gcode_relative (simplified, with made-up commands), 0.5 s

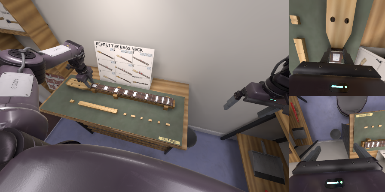R 418 -292 304, 0 0 -100, 0 100 0, 110. L 537 544 74, 1 1 -100, 100 2 1, 39. Base. Head 16 54. Camera 123 19 679, 56 16 -81, 27 -96 0

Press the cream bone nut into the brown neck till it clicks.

T1 G91 G1 X0.9 Y0.4 Z-0.2
T2 G91 G1 X1.1 Y0.9 Z6.5 A0.1 B0.0 C0.1 S49.1
